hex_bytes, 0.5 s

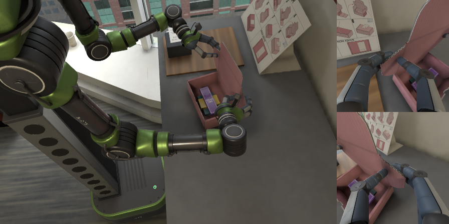R 181 813 555, 55 41 73, 80 0 -61, 15, tips 0 -19 146, 12 7 147, -12 18 146. L 106 812 810, 86 40 -32, -35 0 -94, 14, tips 0 18 146, 12 -8 147, -12 -19 147. Base. Camera 1789, -10 84 54, 99 11 0

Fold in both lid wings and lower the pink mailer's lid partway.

800800800800800800FFF80090F79480075C79D8007297B7800800800800800800FFF8006CA76D8008DC7818008FC79F800800800
